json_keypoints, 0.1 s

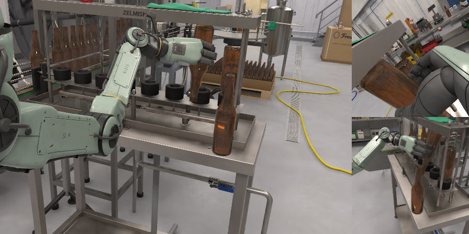R 729 569 303, 77 57 -28, 61 -79 4, 60, tips 20 13 149, 27 92 150, 5 93 150, -16 92 145. Camera 158 -426 498, 41 84 -36, 91 -42 6
{"arm": {"points": [636.8, 500.6, 336.9, 704.9, 601.1, 301.0, 753.6, 537.1, 304.6], "thumb": [19.7, 12.9, 148.6], "index": [27.0, 92.3, 150.3], "middle": [4.9, 92.6, 150.0], "ring": [-16.2, 91.6, 145.0]}}

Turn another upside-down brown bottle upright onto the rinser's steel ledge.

{"arm": {"points": [626.6, 494.6, 330.4, 697.9, 585.0, 283.2, 738.6, 534.3, 293.4], "thumb": [21.7, 35.4, 145.7], "index": [26.8, 80.5, 148.7], "middle": [5.5, 85.1, 148.5], "ring": [-16.1, 89.7, 144.6]}}
